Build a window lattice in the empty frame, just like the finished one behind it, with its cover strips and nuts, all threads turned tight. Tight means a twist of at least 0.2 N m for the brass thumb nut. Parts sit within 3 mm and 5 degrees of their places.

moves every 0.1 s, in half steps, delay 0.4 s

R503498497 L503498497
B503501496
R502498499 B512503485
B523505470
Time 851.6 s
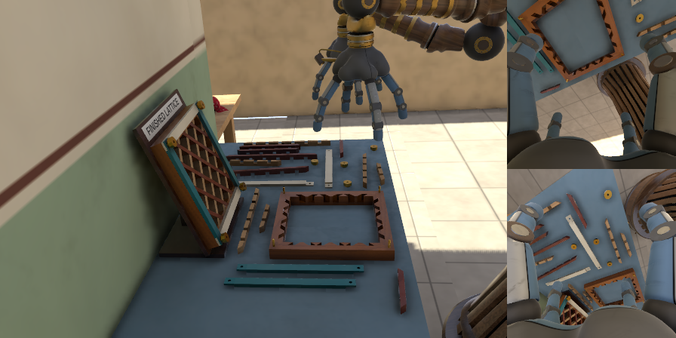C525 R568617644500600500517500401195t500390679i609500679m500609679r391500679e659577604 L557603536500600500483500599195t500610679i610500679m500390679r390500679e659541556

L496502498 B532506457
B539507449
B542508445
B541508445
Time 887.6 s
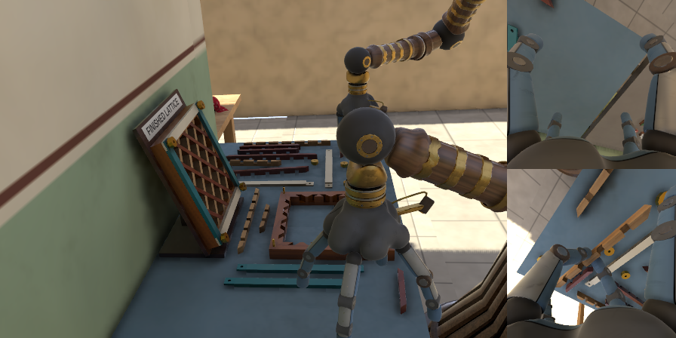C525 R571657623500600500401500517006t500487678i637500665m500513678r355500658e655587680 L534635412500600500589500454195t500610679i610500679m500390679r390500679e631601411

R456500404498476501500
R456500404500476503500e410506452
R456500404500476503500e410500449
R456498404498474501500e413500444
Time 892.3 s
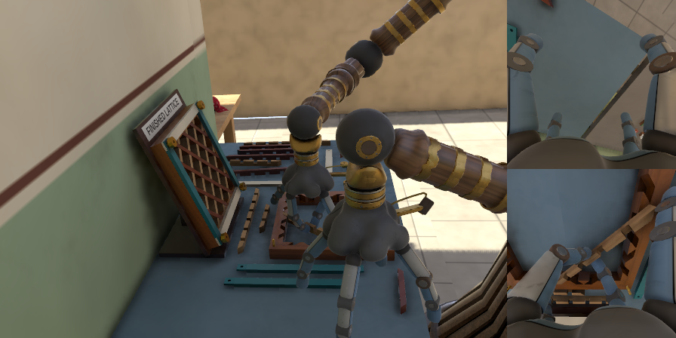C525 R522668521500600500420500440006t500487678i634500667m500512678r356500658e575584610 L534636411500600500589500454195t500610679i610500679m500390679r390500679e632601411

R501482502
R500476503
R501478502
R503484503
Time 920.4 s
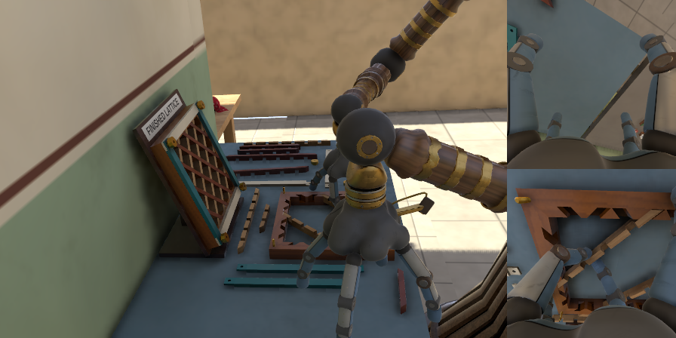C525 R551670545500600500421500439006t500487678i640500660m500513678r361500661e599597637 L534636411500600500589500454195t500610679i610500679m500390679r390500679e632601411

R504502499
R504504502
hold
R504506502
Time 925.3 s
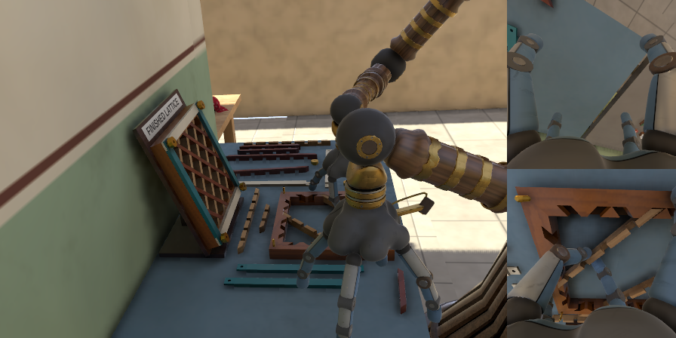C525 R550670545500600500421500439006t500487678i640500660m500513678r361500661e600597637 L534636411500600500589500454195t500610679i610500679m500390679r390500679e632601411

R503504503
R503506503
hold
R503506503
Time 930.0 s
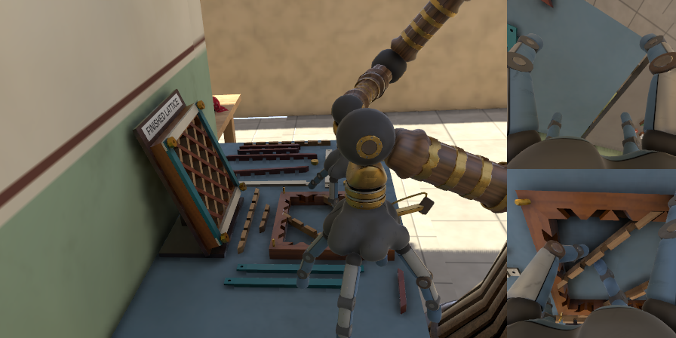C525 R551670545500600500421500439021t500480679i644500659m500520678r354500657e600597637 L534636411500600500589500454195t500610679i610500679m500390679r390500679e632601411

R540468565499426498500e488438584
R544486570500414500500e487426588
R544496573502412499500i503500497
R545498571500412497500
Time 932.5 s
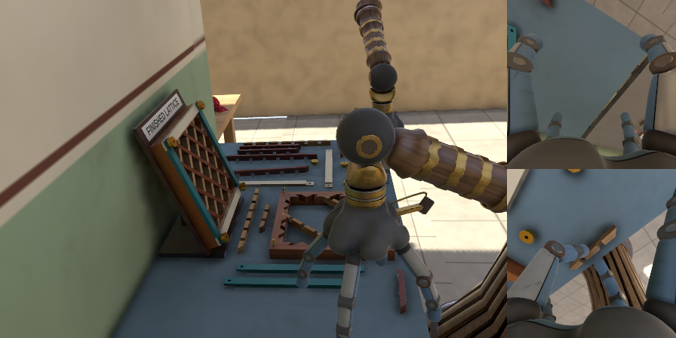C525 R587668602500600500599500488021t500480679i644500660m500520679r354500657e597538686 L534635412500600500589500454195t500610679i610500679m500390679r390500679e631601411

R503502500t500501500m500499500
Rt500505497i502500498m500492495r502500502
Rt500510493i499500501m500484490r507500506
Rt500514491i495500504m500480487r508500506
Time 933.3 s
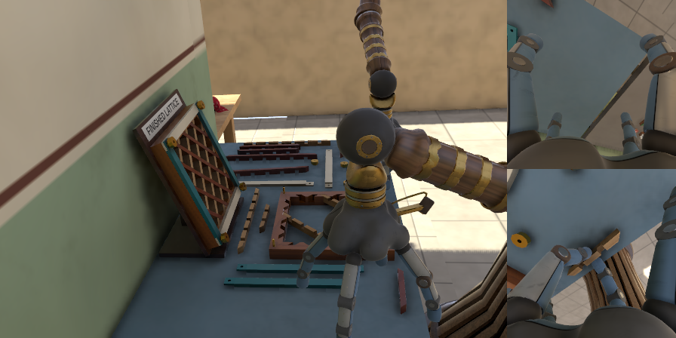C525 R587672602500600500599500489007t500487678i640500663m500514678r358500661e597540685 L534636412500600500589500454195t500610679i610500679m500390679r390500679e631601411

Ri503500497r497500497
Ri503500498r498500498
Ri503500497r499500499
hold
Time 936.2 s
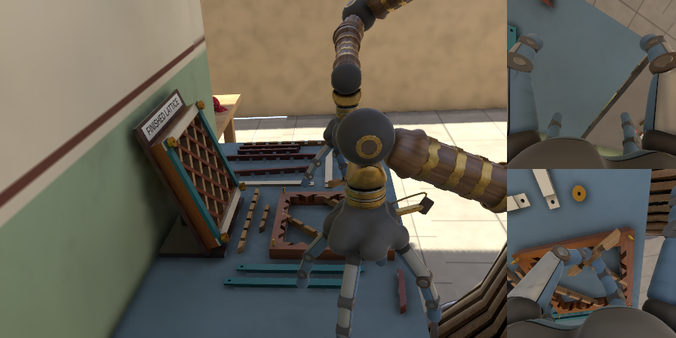C525 R551655560501600500530500405006t500488678i641500662m500513678r357500659e580564655 L534636411500600500589500454195t500610679i610500679m500390679r390500679e632601411

R444498435500558503500e478518425
R444498435498560504500e479516424
R446500433498560504500e481514423
R444500435500558503500e480508418
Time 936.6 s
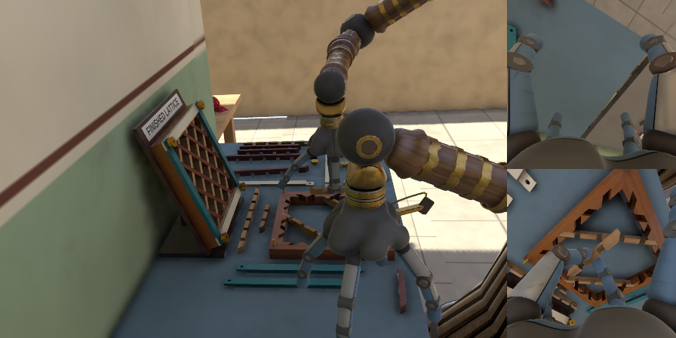C525 R538655545501600501484501401006t500488678i641500662m500513678r357500659e575572638 L534636411500600500589500454195t500610679i610500679m500390679r390500679e632601411

R442500431500552503500e478500412
R440506430500544503500e479494411
R449518441498530504500e484494420
R462528456499516506500
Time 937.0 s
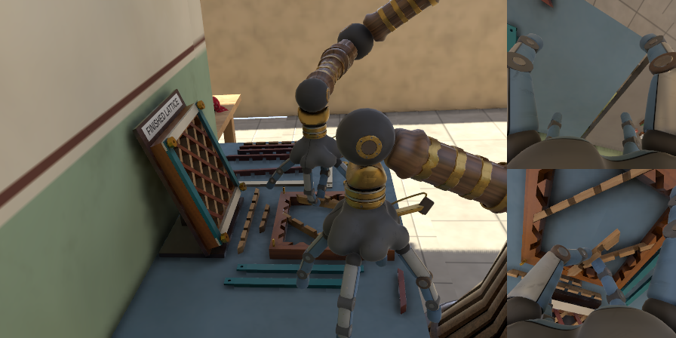C525 R526656530502600500442501419006t500488678i641500662m500513678r357500659e570575620 L534636411500600500589500454195t500610679i610500679m500390679r390500679e632601411

R477528475
R491524492498500504500
R497514500
hold
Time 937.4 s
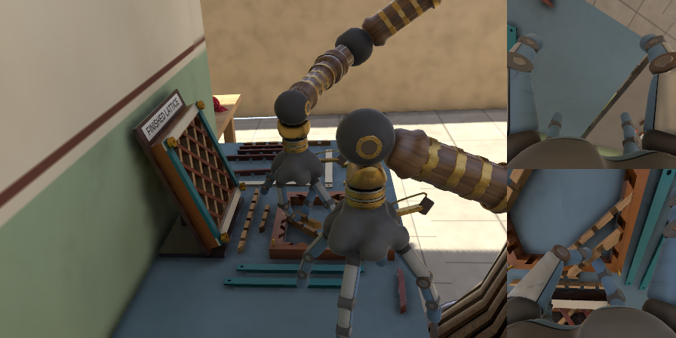C525 R514659516502600501420502440006t500488678i641500662m500513678r357500659e567573602 L534636411500600500589500454195t500610679i610500679m500390679r390500679e632601411

hold
hold
hold
R503500503
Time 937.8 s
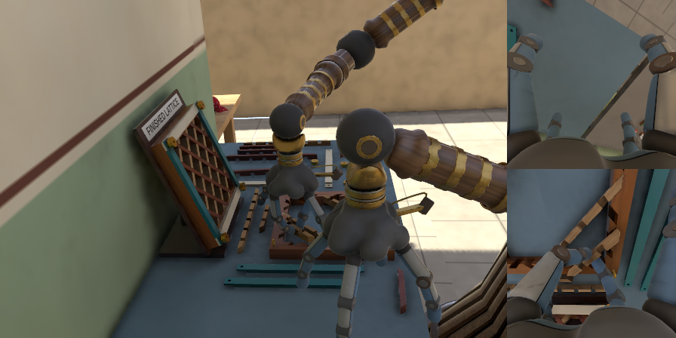C525 R512663514501600500419501441006t500488678i641500662m500513678r357500659e567574600 L534636411500600500589500454195t500610679i610500679m500390679r390500679e632601411

R503502503
R501506502
R501510502
R503510500
R503510500
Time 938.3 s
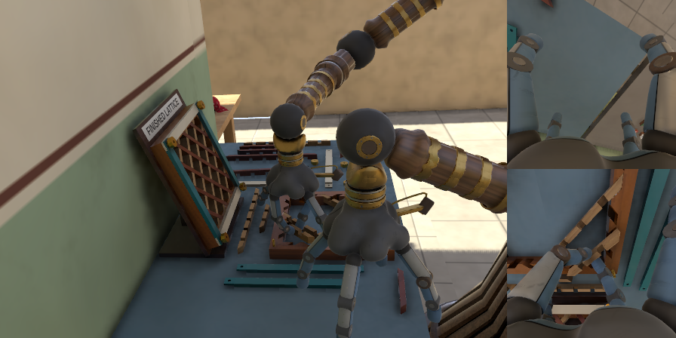C525 R512664514500600500420500441006t500488678i641500662m500513678r357500659e567575600 L534636411500600500589500454195t500610679i610500679m500390679r390500679e632601411

R501510502
R503510500
R503510500
R503510500
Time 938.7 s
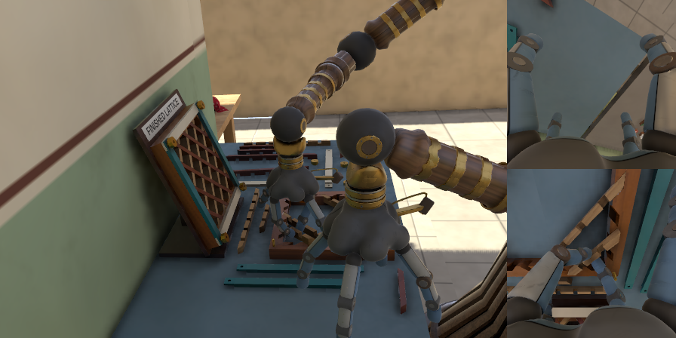C525 R512666514500600500420500441006t500488678i641500662m500513678r357500659e568575599 L534636411500600500589500454195t500610679i610500679m500390679r390500679e632601411

R503514500
R503498500
hold
hold
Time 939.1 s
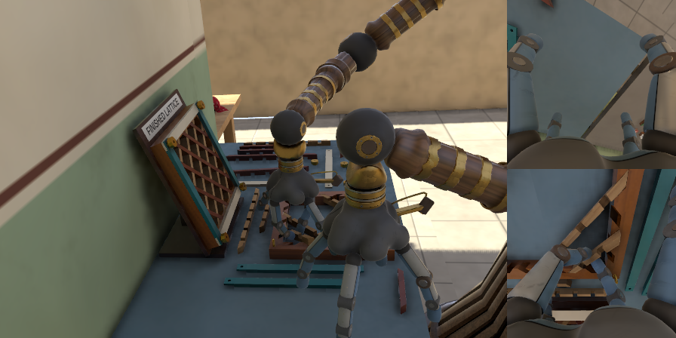C525 R511667514500600500420500441006t500487678i641500662m500513678r357500659e568576599 L534635411500600500589500454195t500610679i610500679m500390679r390500679e632601411

hold
hold
hold
R501492502
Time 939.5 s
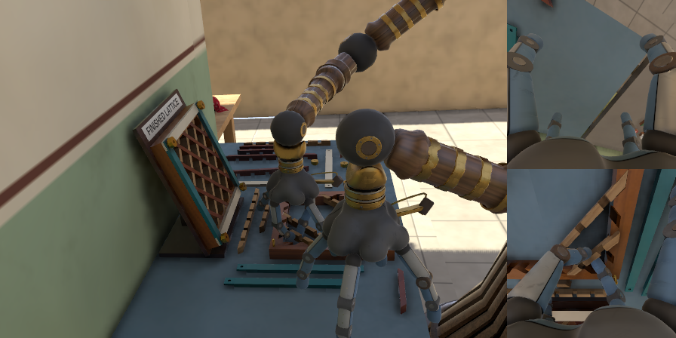C525 R512668514500600500420500441006t500487678i641500662m500513678r357500659e568576599 L534636411500600500589500454195t500610679i610500679m500390679r390500679e632601411

R503486500
R503480500
R501476502
R501478502
R503484503
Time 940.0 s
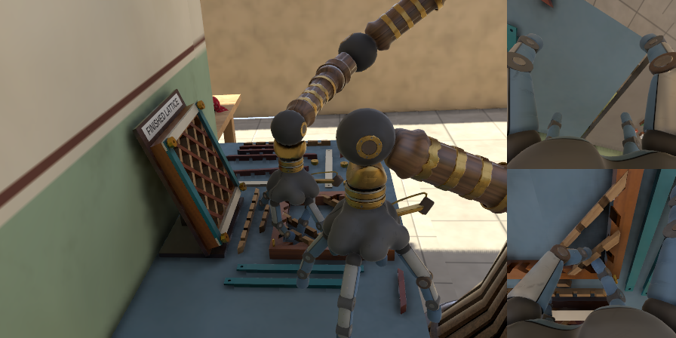C525 R512667514500600500420500441006t500487678i641500662m500513678r357500659e568576599 L534636411500600500589500454195t500610679i610500679m500390679r390500679e632601411

hold
hold
hold
R501498502
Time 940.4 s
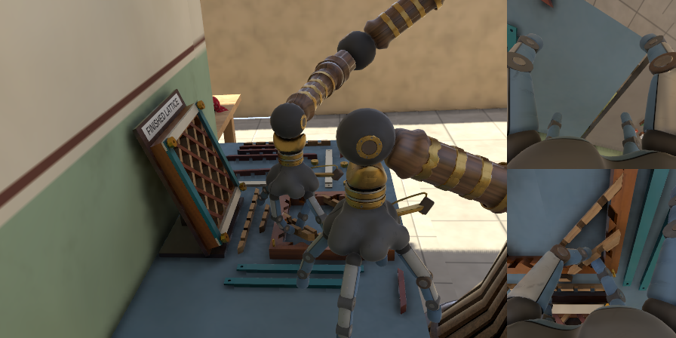C525 R512662513500600500420500441006t500487678i641500662m500513678r357500659e568575600 L534636411500600500589500454195t500610679i610500679m500390679r390500679e632601411

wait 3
R503502503501498502500
R503506503503498503500
R503508500505500503500
R503510500
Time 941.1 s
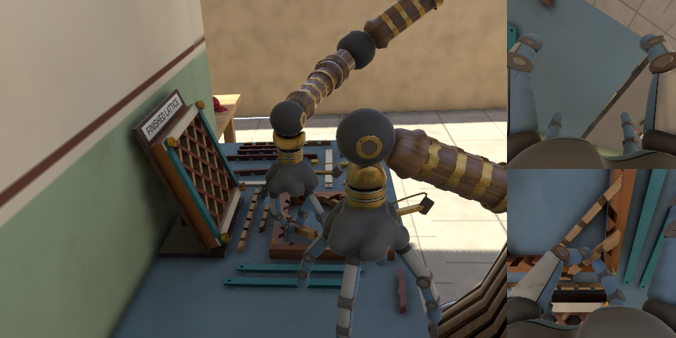C525 R512662514500600500420500441006t500487678i641500662m500513678r357500659e567575600 L534636411500600500589500454195t500610679i610500679m500390679r390500679e632601411

R503510500
R504510502
R503510503
R501510502
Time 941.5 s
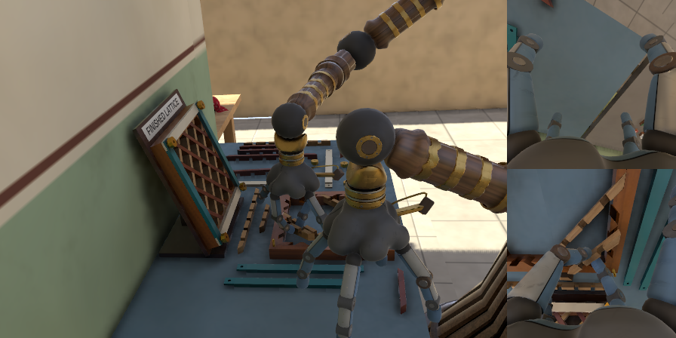C525 R512663514498600503420500440006t500487678i641500662m500513678r357500659e568575599 L534636411500600500589500454195t500610679i610500679m500390679r390500679e632601411

R501508502
R503510500
R503510500
R503510503
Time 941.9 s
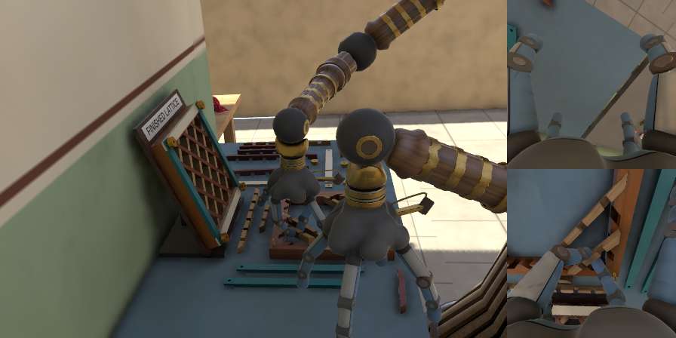C525 R512666514498600503420501440006t500487678i641500662m500513678r357500659e568576598 L534636411500600500589500454195t500610679i610500679m500390679r390500679e632601411

R503508503
R503506503
hold
hold
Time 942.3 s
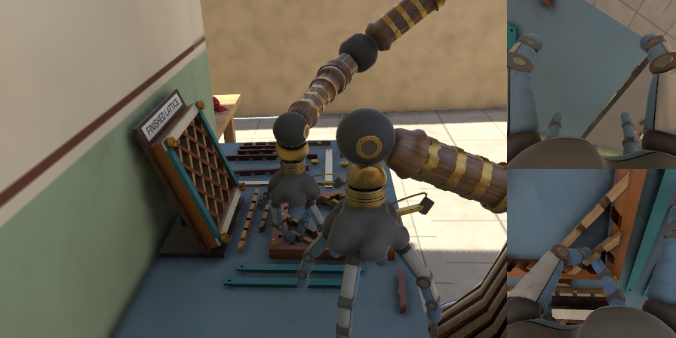C525 R512668514498600503420500440006t500487678i641500662m500513678r357500659e569576597 L534636411500600500589500454195t500610679i610500679m500390679r390500679e632601411

R503498500
hold
hold
hold
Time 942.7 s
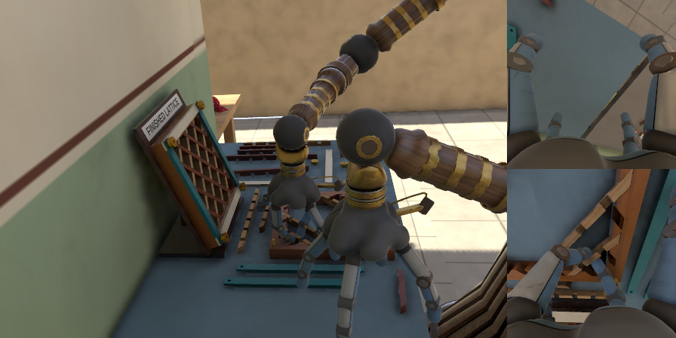C525 R512670514498600503420500440006t500487678i641500662m500513678r357500659e569577597 L534636411500600500589500454195t500610679i610500679m500390679r390500679e632601411

hold
R503500500t500509495i502500498m500488493r501500500
Rt500502499i501500500m500497499r501500500
Rt500499500i500500501m500501500r499500500
Rt500499500m500501500
Rt500498499i499500500m500502499
Rt500498499i503500497m500502499r501500500
Rt500497500i504500497m500503500
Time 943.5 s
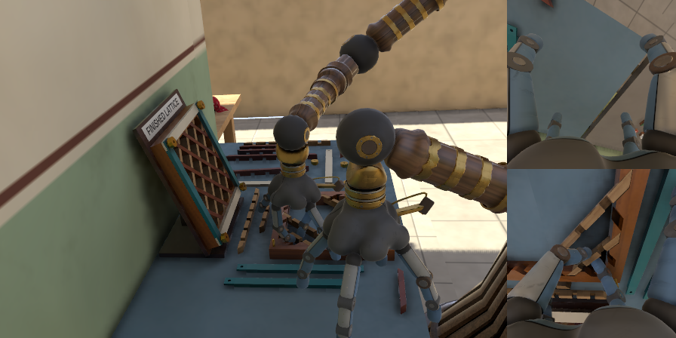C525 R512670514498600503420500440008t500486679i643500661m500514678r359500660e569577597 L534636411500600500589500454195t500610679i610500679m500390679r390500679e632601411

Rr500500499
Rt500498501i505500496r498500499
Rt500498500m500501501r500500501
Ri502500498m500501501
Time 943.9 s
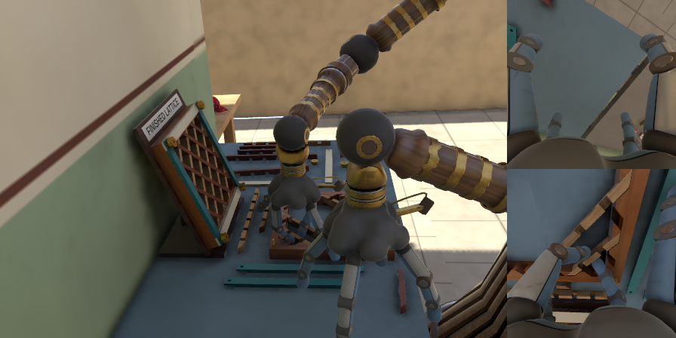C525 R512670514498600503420500440013t500484678i639500664m500516677r358500660e569577597 L534636411500600500589500454195t500610679i610500679m500390679r390500679e632601411

Rt500499500i502500498r499500500
R504496502i503500497m500501500r497500498
R504492502
R503486503i504500496e493490503
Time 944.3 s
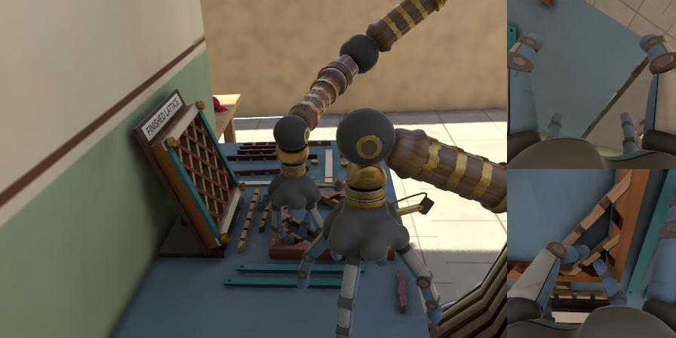C525 R512670514498600503420500440018t500481679i644500660m500518678r357500659e569577597 L534636411500600500589500454195t500610679i610500679m500390679r390500679e632601411

R501470504e489484509
R503456516
R508448542500498500500
R513454570500496500500
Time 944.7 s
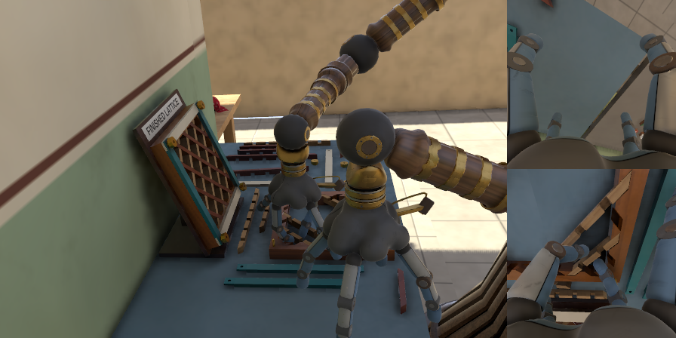C525 R512669514498600503420500440019t500480679i643500660m500519679r354500658e568576598 L534636411500600500589500454195t500610679i610500679m500390679r390500679e632601411

R515472591500494500500e513502590
R516488603499490498500e520504594
R517496607500486497500e529504593
R519500609500484497500e533504589
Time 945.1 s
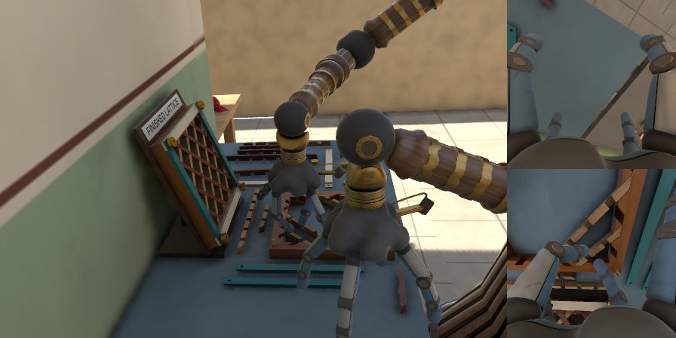C525 R513659520498600503421500439020t500480679i643500660m500520679r354500658e568575609 L534636411500600500589500454195t500610679i610500679m500390679r390500679e632601411

R519500609500484497500e535500588
R517500607502484499500e537496586
R517498607502484499500e538492582
R517500607500484497500e542490580
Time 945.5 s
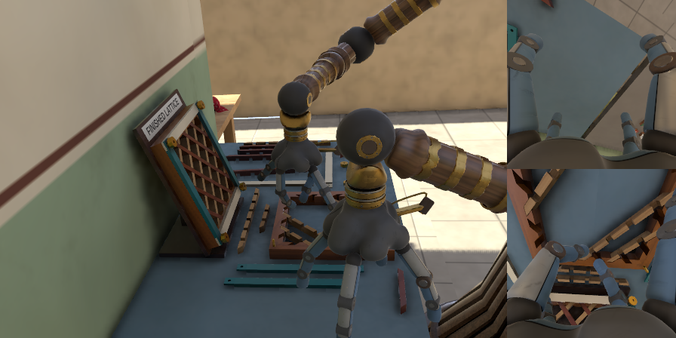C525 R516657542497600502426499433020t500480679i643500660m500520679r354500658e575576631 L534635411500600500589500454195t500610679i610500679m500390679r390500679e632601411

R517500607500484497500e543488576
R519500606500484497500e545484574
R518498604499484498500e547482570
R516500605500484500500e547480567
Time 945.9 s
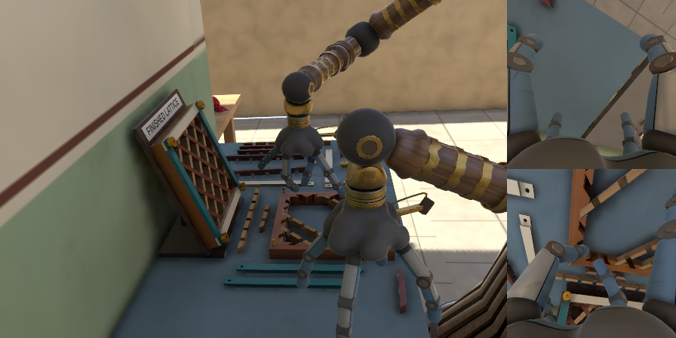C525 R520657565497600501435500424020t500480679i643500660m500520679r354500658e585575650 L534636411500600500589500454195t500610679i610500679m500390679r390500679e632601411

R519500606502484499500e549478563
R519498606500484497500e548476559
R518498604500484497500e548474556
R516500605502484499500e549474553
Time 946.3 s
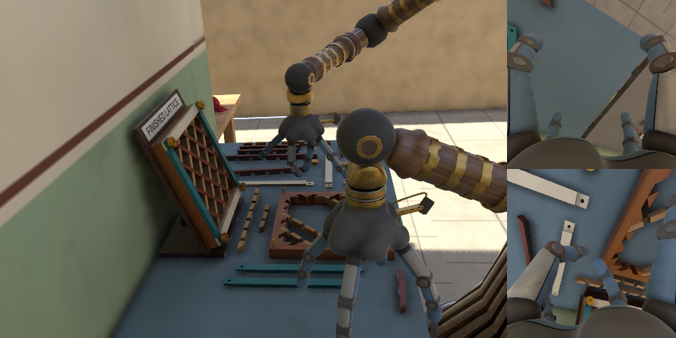C525 R524657589498600500446499416020t500480679i643500660m500520679r354500658e596571667 L534636411500600500589500454195t500610679i610500679m500390679r390500679e632601411

R518500604500486500500e550474549
R518498604500486500500e549472545
R519498606500484497500e546472540
R516500605500484497500e543472537
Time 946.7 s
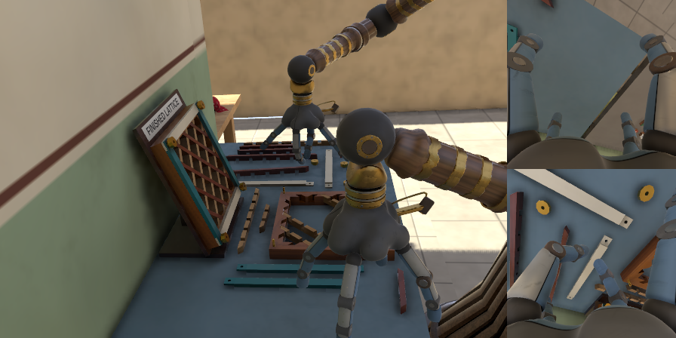C525 R528657612499600501457500410020t500480679i643500660m500520679r354500658e608566680 L534636412500600500589500454195t500610679i610500679m500390679r390500679e632601411

R518500604500484500500e543472534
R518498604500484500500e544472532
R519498603500486500500e540474527
R516500603500486500500
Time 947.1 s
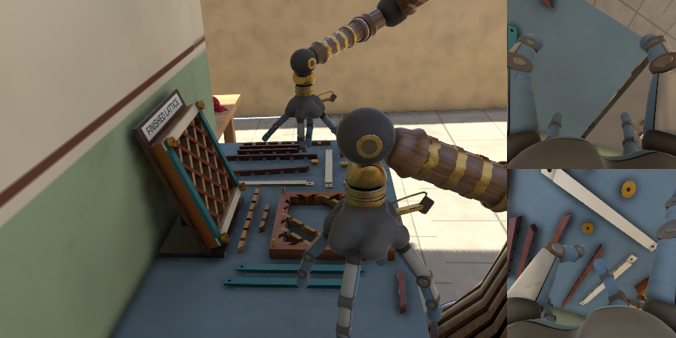C525 R531657635499600500468500405020t500480679i643500660m500520679r354500658e619560689 L534636412500600500589500454195t500610679i610500679m500390679r390500679e632601411

R518508601502490499500
R516516593502494499500
R513532570500496500500
R508542545
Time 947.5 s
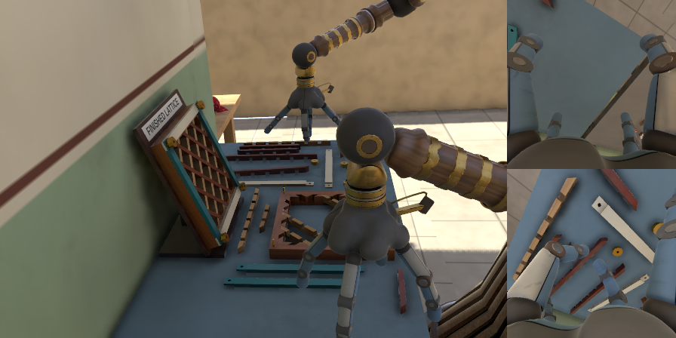C525 R535657659500600500480500402020t500480679i643500660m500520679r354500658e629554696 L534635412500600500589500454195t500610679i610500679m500390679r390500679e632601411

R505538519
R502526506e493506495
R502512499
hold
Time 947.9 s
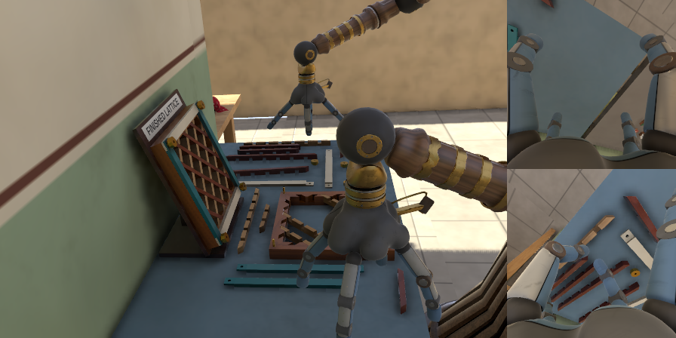C525 R538662677500600499485499401020t500480679i643500660m500520679r354500658e633555696 L534635412500600500589500454195t500610679i610500679m500390679r390500679e632601411

hold
hold
R503514500t500504500i503500497m500497500
R503526500t500505500m500496500
